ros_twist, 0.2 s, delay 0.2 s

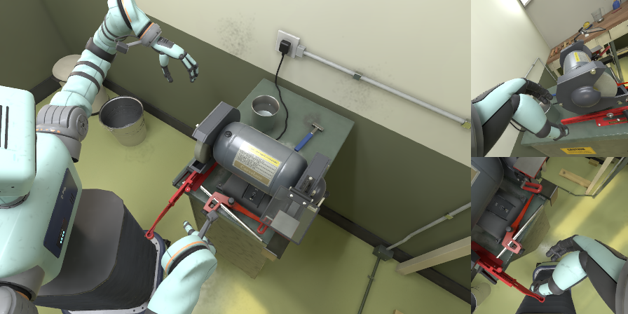R 452 -57 170, -40 73 -56, 52 -33 -79, 52, tips 13 8 105, 18 72 106, 3 73 105. L 406 349 270, 17 -25 -95, -96 16 -21, 53, tips 13 -7 105, 18 -72 106, 4 -74 105. Camera 520 -259 842, 4 52 -85, 100 -3 3

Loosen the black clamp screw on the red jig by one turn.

right_twist: {linear: {x: -0.003, y: 0.006, z: -0.020}, angular: {x: 0.51, y: 1.48, z: -0.88}}
right_gripper: {position: 0.034}
right_thumb: {thumb_x: 0.002, thumb_y: 0.032, thumb_z: -0.005}
right_index: {index_x: 0.000, index_y: -0.022, index_z: -0.003}
right_middle: {middle_x: 0.000, middle_y: -0.015, middle_z: -0.002}
left_twist: {linear: {x: 0.000, y: -0.112, z: 0.010}, angular: {x: -0.29, y: -0.29, z: -0.44}}
left_gripper: {position: 0.043}
left_thumb: {thumb_x: 0.000, thumb_y: 0.012, thumb_z: 0.002}
left_index: {index_x: 0.000, index_y: -0.009, index_z: 0.002}
left_middle: {middle_x: 0.000, middle_y: -0.005, middle_z: 0.002}
